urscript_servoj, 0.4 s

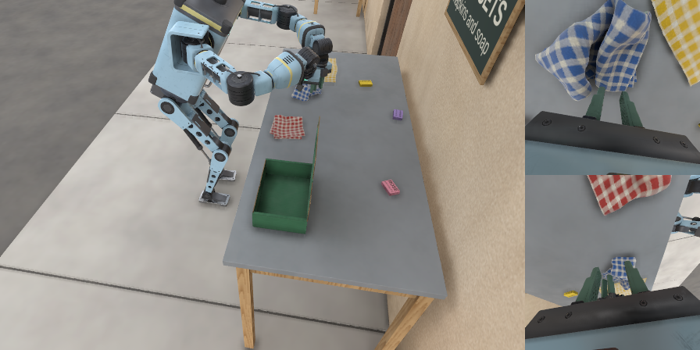R joints 113 49 -82 98 104 -76 -41, 534 -185 138, 1 43 -90, -100 2 0, 43. L joints 113 3 -92 60 86 -85 7, 590 -3 45, 0 0 -100, 77 63 0, 28. Torso joints 387. Base. Camera 554 -1558 973, -11 69 -71, 99 15 0
servoj([1.9773, 0.8557, -1.4237, 1.7109, 1.8124, -1.3220, -0.7235]) # right
rq_move(156) # right
servoj([1.9655, 0.0469, -1.6114, 1.0417, 1.5063, -1.4841, 0.1151]) # left
rq_move(191) # left
set_torso([0.387])
set_base([0.000, 0.000, 0.0000])

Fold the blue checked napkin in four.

servoj([1.9342, 0.0417, -1.5922, 0.9912, 1.5249, -1.4717, 0.1450]) # left
rq_move(184) # left
